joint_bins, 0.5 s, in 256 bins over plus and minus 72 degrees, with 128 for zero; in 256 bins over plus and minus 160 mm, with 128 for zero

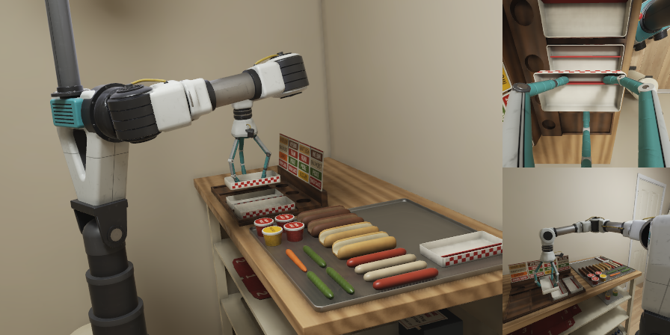R joints 99 22 -103 84 -83 77 120, 550 22 86, 4 6 -100, -52 85 3, 84, tips 0 -47 199, 41 22 199, -44 26 200. Torso joints 381. Base. Camera -560 -1188 504, 66 71 -23, 71 -69 -10

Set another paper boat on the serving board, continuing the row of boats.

124 119 126 117 127 125 126 118 128 128 128 128 128 128 128 128 128 133 128 128 128
